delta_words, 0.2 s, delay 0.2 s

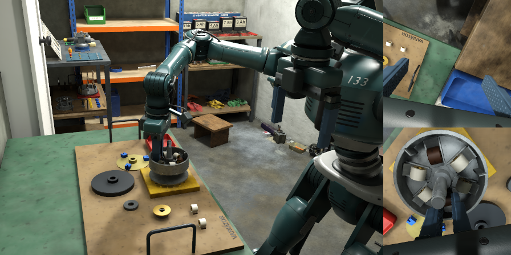R -77 503 927, 0 100 0, -20 0 -98, 14. L 206 274 628, 0 100 -1, 48 0 -88, 110. Base. Camera 599, 1 41 91, 100 -4 0

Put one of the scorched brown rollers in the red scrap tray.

R up 29 tipaway 0 close 14 L right 0 B500500500
